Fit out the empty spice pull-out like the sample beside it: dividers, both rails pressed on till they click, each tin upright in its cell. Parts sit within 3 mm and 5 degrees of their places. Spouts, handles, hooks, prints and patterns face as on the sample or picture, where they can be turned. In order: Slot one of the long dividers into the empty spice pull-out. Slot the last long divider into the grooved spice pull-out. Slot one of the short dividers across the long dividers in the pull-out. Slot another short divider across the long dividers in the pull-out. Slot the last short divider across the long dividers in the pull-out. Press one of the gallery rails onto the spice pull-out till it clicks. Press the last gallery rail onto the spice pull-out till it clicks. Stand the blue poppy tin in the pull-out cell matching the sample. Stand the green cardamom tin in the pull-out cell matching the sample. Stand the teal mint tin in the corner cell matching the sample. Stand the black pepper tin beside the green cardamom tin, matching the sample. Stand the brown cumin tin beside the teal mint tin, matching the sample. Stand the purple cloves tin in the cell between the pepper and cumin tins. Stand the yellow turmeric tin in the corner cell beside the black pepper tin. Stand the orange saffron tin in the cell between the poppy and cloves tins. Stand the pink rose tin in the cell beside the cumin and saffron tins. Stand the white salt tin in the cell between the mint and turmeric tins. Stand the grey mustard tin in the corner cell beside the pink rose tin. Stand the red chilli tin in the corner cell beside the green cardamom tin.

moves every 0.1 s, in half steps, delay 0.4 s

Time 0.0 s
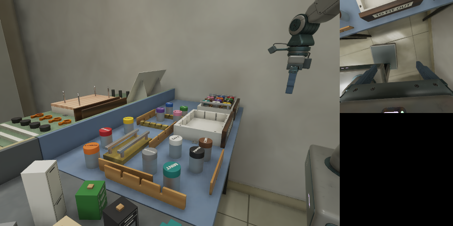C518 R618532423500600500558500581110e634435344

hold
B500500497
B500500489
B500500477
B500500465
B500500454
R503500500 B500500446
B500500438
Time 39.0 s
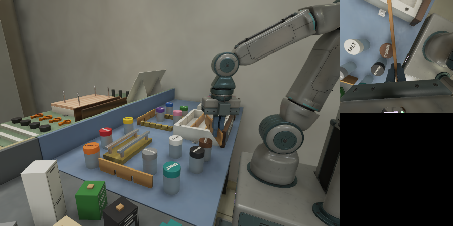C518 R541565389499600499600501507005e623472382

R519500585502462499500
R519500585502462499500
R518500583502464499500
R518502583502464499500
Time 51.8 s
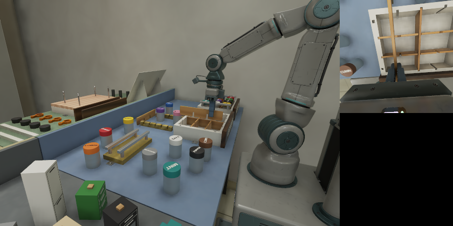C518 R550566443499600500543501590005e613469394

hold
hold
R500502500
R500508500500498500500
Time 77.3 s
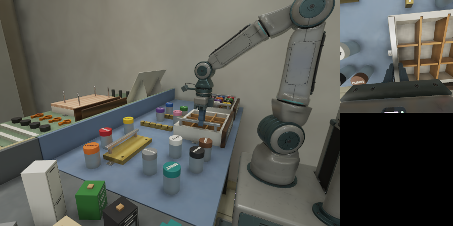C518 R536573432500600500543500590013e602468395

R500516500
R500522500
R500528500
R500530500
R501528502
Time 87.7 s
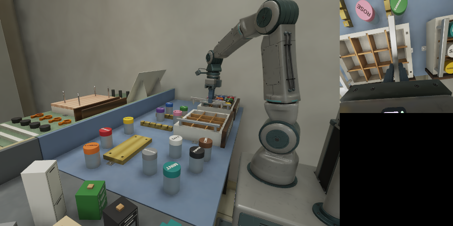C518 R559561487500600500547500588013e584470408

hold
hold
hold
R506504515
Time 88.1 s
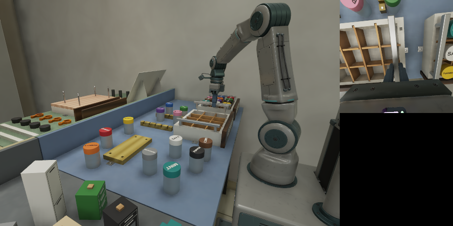C518 R564567490500600501543500590013e581471411

R511508528
R512512530
R508512520
R506508509
R501504502
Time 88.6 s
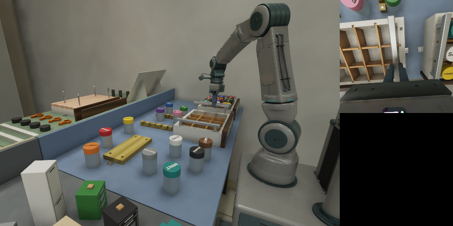C518 R564567491500600501543500590013e581472412

hold
hold
R500502500
R500504500
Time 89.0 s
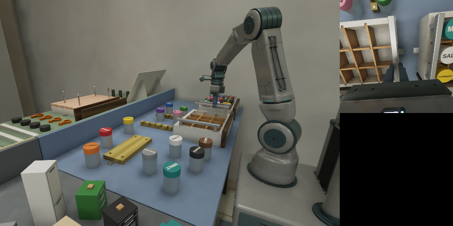C518 R566570496500600500543500590013e578473416

R500510500
R500512500
R500508500
hold
hold
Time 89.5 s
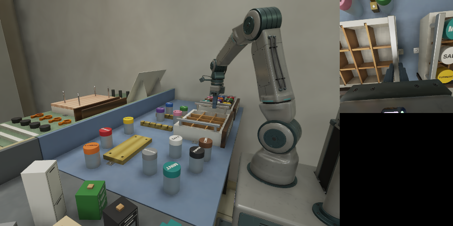C518 R566570496500600500543500590013e578473417

R500506500
R500512500
R498516501
R498518501
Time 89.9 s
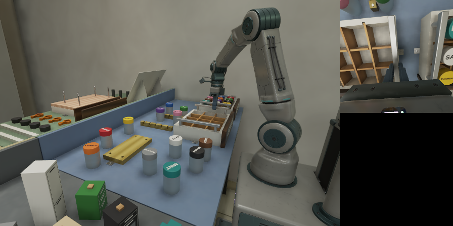C518 R566572496500600500543500590013e578474417

R498522501
R498526501
hold
hold
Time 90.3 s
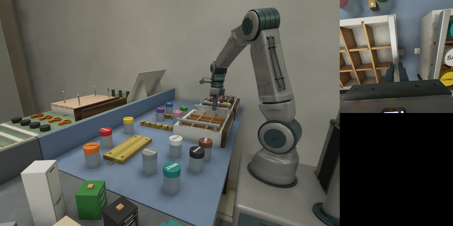C518 R566573496500600501543499590013e577474418

hold
R498514501
R498504501
R498500501
R498496501
hold
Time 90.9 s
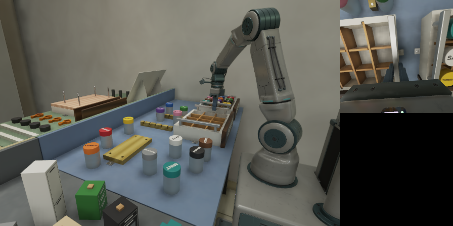C518 R566573496500600501543499590013e577474418

hold
hold
R498496501500500500513
hold
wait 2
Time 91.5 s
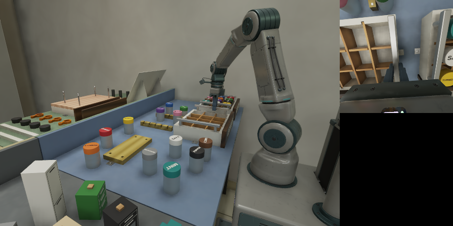C518 R566573496500600501543500590013e577474418

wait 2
R502486499
R500470500
R493454505
R482450509
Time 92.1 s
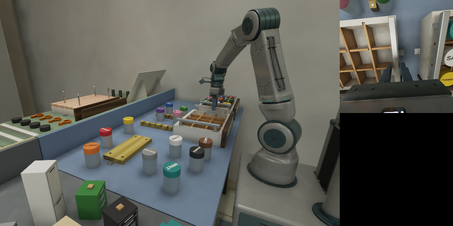C518 R566573496500600501543500590026e577474417

R456460524500498500500
R431474538500496500503
R414490549499496498500
R411496551500496500521e435534548
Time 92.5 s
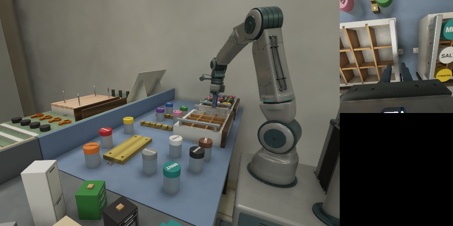C518 R565567496500600501543500590026e579473416

R409500552500494500500
R409500552500494500520
R409502554501496502500
R409500552501496502500
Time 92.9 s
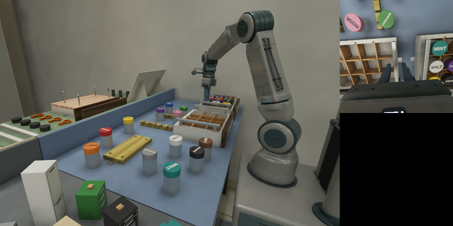C518 R552561503500600500541499591029e572476421

R409500552501494502500
R409500552501494502500
R411502553500496500500
R413504552500496500503
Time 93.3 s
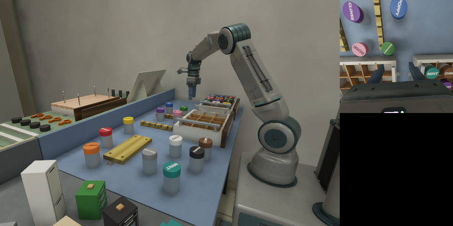C518 R533561515500600500537500593068e559485432

R429516544501496502500
R448524532
R472524516
R490522506
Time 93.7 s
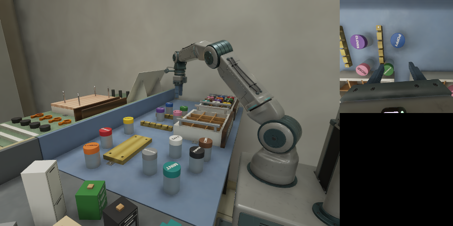C518 R513561525500600500533500594068e549500445

hold
R500502500
hold
hold
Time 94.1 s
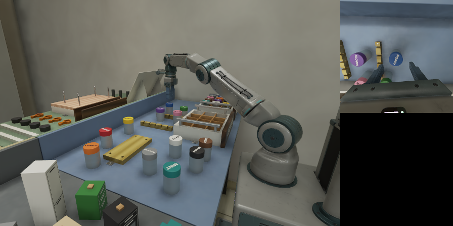C518 R501565532500600500531500595071e545516456

R500512500
R497526499
R497544499
R497552499
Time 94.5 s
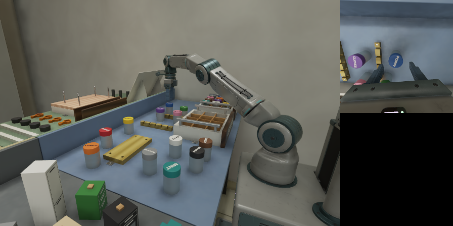C518 R501567532499600500531500595071e544516456

R497546499
R497530499502502499500
R500514500
R502504499500500500500
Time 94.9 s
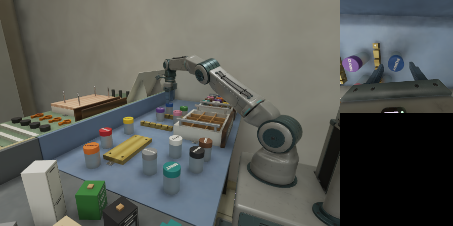C518 R501574532500600500531500595071e544516455

hold
R501498502500500500460
R500498500500500500460
R500500500500500500460
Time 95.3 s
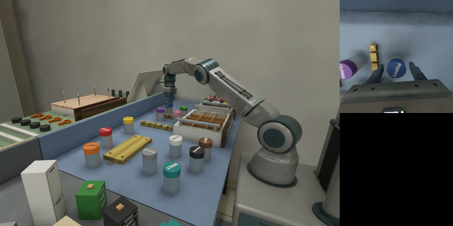C518 R500579532500600501532499595071e542516454

R500500500500500500490
R500500500500500500490
R500500500500500500490
hold
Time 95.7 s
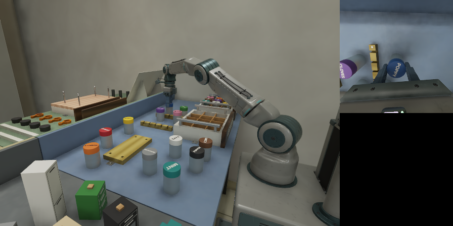C518 R500579532500600501532499595047e543516454

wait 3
R500484500
R502468499500498500500
R504452499500486500500
R505446496500474500500
R512444491500466500500
R516446487500464500500
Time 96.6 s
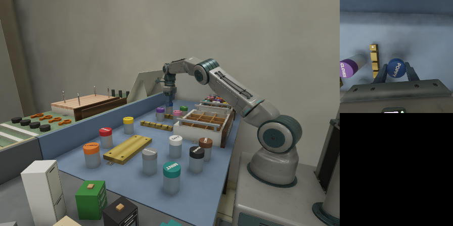C518 R500577532500600501532499595047e543516454

R521450483500462500500
R527456481500462500500e514460475
R531460475500464500500
R534466471500464500500
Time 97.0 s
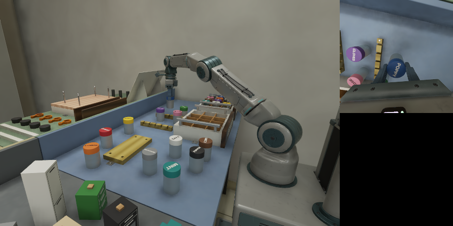C518 R502566531500600501512499599047e545513454

R537472470499462498500
R539476469499462498500
R540482467500464500500
R542486466500464500500
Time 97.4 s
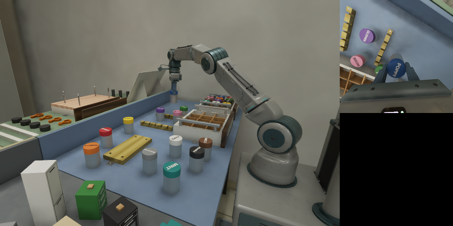C518 R508557526499600501485499599047e549504449

R544488465500464500500
R545492467500464500500
R545494467500462500500
R544496465499462498500
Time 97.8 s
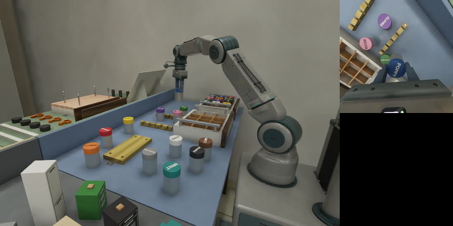C518 R517552519499600501458499591047e555493441

R544498465499464498500
R544498465500464500500
R545500467500464500500
R545500467500464500500
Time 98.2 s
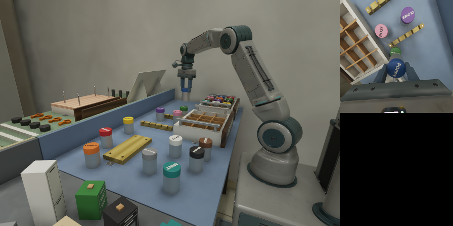C518 R526551512499600501435499576047e563485433

R542500466500464500500
R544498465500462500500
R544498465499462498500
R545500467500464500500
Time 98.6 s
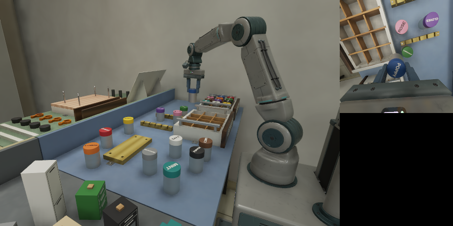C518 R536551505500600501417499555047e571478426

R545500467498464501500
R545500467498464501500
R541502468500466500500
R537506470500472500500
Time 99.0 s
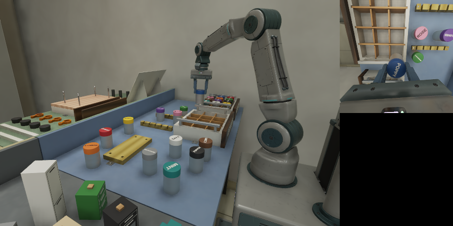C518 R545550498500600501405499530047e579474418

R528514478499484498500
R515520490
R505514496
hold
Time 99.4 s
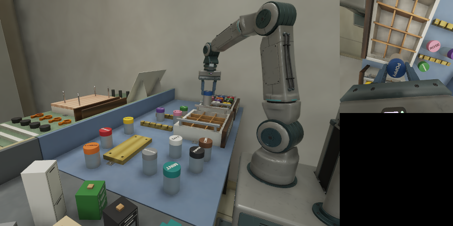C518 R555551491499600501400499505047e586471411

R500500500
hold
R500502500
R498512501
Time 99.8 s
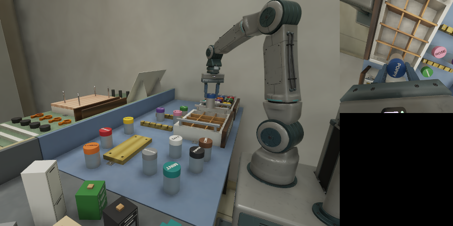C518 R558554488500600500400500500047e588470409

R498528501501500502500
R498552501
R500570500
R498574501
R498564501
R500544500
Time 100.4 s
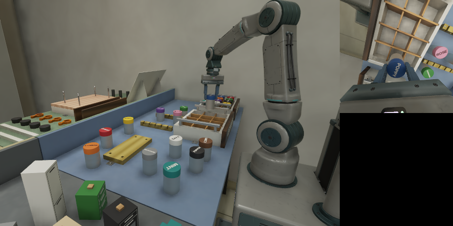C518 R557557488499600500400499500047e587470409

R500526500
R499510498
hold
hold
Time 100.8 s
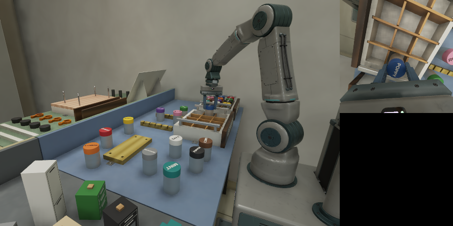C518 R557572488499600500400499500047e584472414

hold
R500502500500500500510
R500502500500500500506
hold
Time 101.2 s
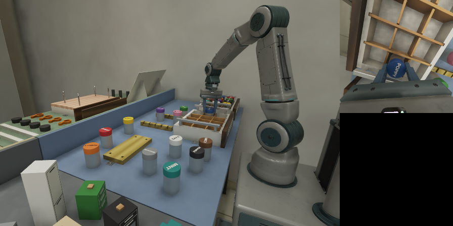C518 R557575488499600501400499500047e583472415

hold
hold
hold
R500482500
R500464500
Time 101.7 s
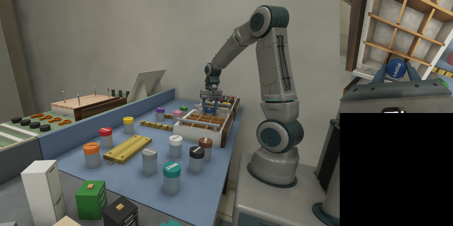C518 R557575488499600501400499500053e583472416

R499444503
R491438506500498500500
R468450522500494500500
R442470538500490500512
R420488554500486500500
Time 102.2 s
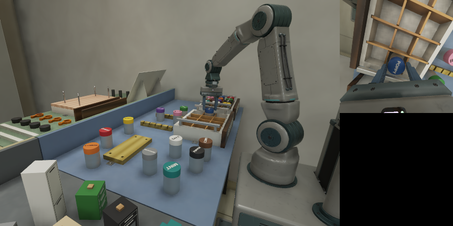C518 R557570488499600501400499500053e584472414

R412496561500484500505
R409500563500484500500
R408504561500484500500
R423514550500486500500e444542555
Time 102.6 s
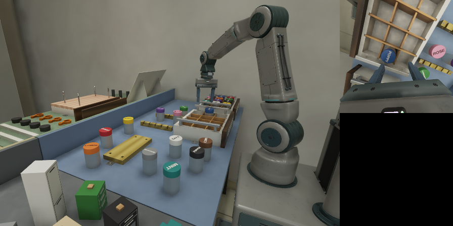C518 R548561494499600501400499495065e582472415

R442526538500490500500
R468528522
R490524508501498502500
R501512502
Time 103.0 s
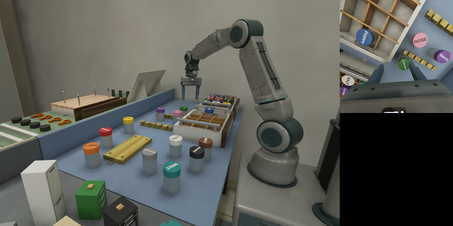C518 R529561507500600500402500483070e571480429

hold
hold
hold
R499512498
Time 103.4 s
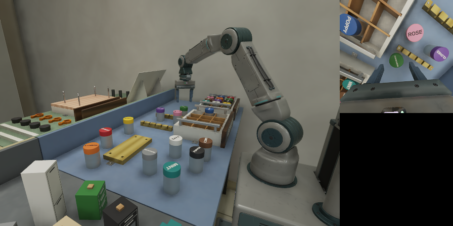C518 R523567511499600500402499479070e564485436

R499526498
R497544499
R499554498
R499546498
R500530500
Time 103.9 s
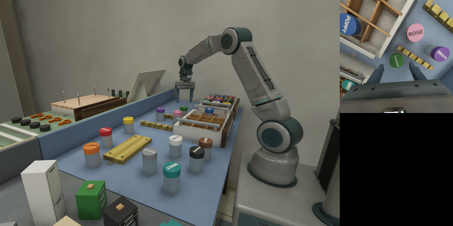C518 R523568511499600500402499479070e564486436

R500514500
hold
hold
R500498500500500500460
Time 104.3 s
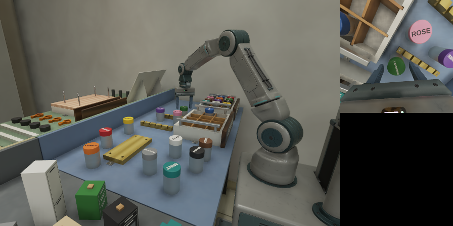C518 R523577511499600500402499479070e563487438

R500500500500500500460
R500500500500500500460
R500500500500500500490
R500500500500500500490
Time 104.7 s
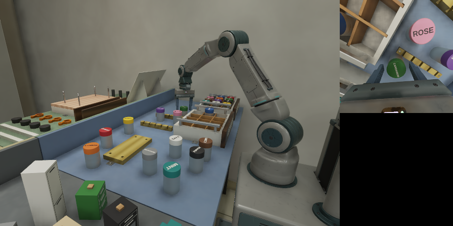C518 R523579511499600500402499479070e563488438

R500500500500500500490
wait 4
R500484500
R500464500500502500500
R503436497502508499500
R508414493499514498500
R520404479500522500500
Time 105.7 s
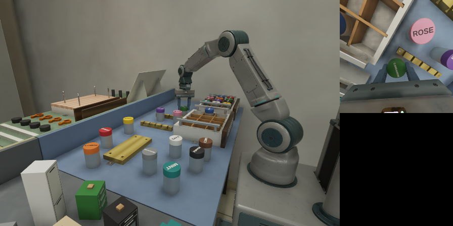C518 R523579511499600500402499479047e563488438

R535410464500530500500
R550428448500536500500
R562448434499536498500
R570468427499534498500
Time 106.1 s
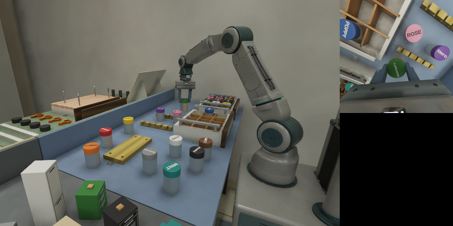C518 R524564510500600500401500487047e565485435

R573482423498534501500
R575492423498536501500
R575498423499536498500
R574500421499534498500
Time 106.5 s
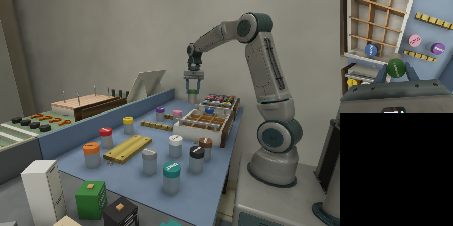C518 R535550498500600501401499512047e574476422

R573502423500534500500
R567508430500532500500
R557518443500526500500
R533524465499516498500
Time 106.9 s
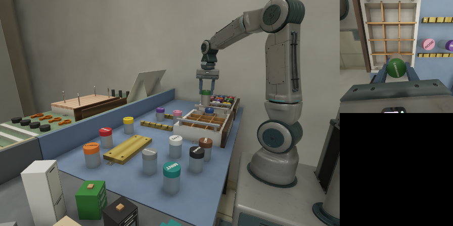C518 R551549481499600501408499538047e588469405

R514524486
R501516497
hold
R500500500
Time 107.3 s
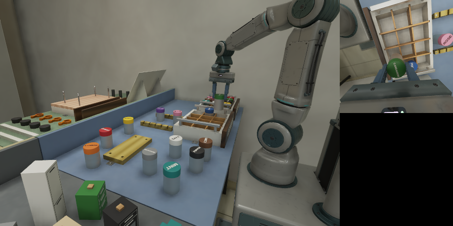C518 R564551467499600501418498557047e601468390

hold
R501502502
R500514500
R498530501
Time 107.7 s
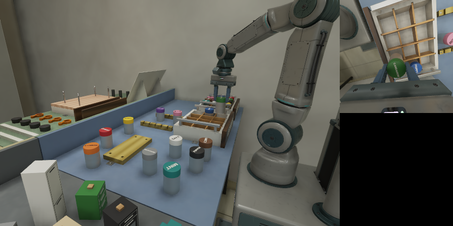C518 R565554466499600501418499558047e601468389

R498552501499498503500
R500570500
R500572500
R500564500
R500544500
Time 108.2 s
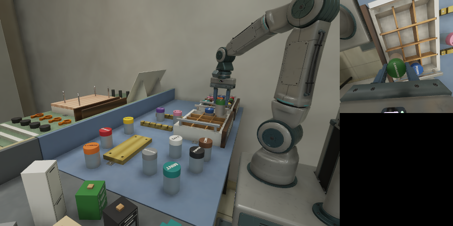C518 R565559466499600501418499558047e600468391

R500526500
hold
R500502500
hold
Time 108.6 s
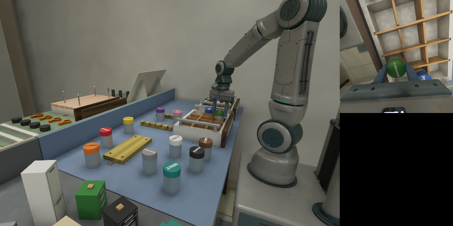C518 R565573466499600500418499557047e596468396

hold
R500502500500500500510
R500502500500500500506
hold
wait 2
